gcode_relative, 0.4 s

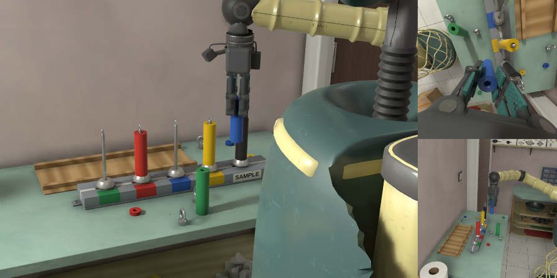R 702 -102 227, -1 0 -100, 87 -50 0, 28. Base. Camera -543 506 709, 85 -37 -38, -39 -92 2

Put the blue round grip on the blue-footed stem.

G91 G1 X40.5 Y77.5 Z38.3 A0.0 B0.0 C0.0 S0.0
